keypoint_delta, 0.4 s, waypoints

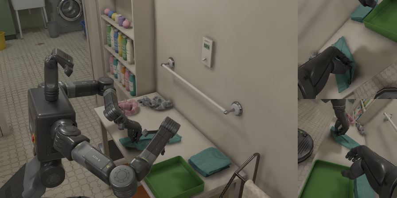R 34 948 1153, 0 100 0, -19 0 98, 44, tips 15 17 124, 21 77 125, 4 77 126, -13 77 122, -27 79 109. L -99 1027 1317, -1 100 1, -95 -1 -31, 0, tips 12 -41 124, 20 -53 126, 5 -51 125, -13 -47 122, -28 -49 110. Base. Camera 1841, -1 50 86, 100 2 0

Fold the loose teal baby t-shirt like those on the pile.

R500500500499501503501501495t500500500i500500500m500499500r500500500l500500500 L491523478500500501500500501t508469484i500519492m499507497r500500500l500500500 B500500500
